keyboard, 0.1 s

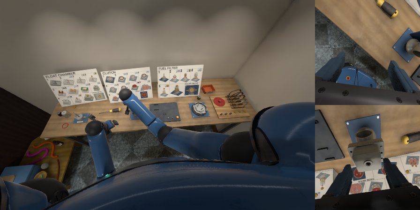R -188 683 449, -3 94 34, -100 0 -9, 68. L -325 690 258, -11 93 36, 80 -13 58, 94. Base. Camera 864, 0 84 54, 100 0 0

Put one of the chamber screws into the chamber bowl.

R> d17 r7 s2 q2 x15
